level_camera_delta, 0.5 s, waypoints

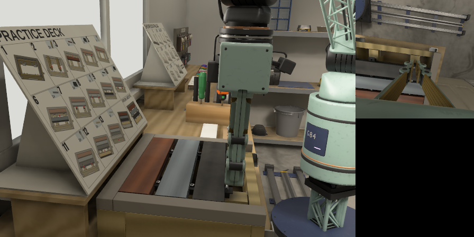R 114 272 585, 0 100 0, -15 0 -99, 8. Base. Camera 388, 1 28 96, 100 -3 0

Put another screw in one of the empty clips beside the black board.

R500508500500500500493 B500500500
